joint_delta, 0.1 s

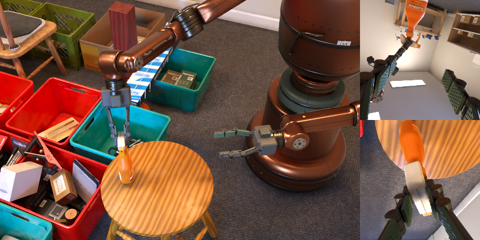R joints 51 51 -9 56 64 -79 -36, 780 -562 728, 40 23 -89, -49 87 0, 23. L joints 37 8 -55 76 17 5 9, 651 -239 701, 50 -87 0, 87 50 1, 82. Torso joints 257. Camera 1554 -28 1776, -64 -26 -72, -38 93 0

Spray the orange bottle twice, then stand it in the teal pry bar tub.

R434509526673491460609489 L500500500499500500500500
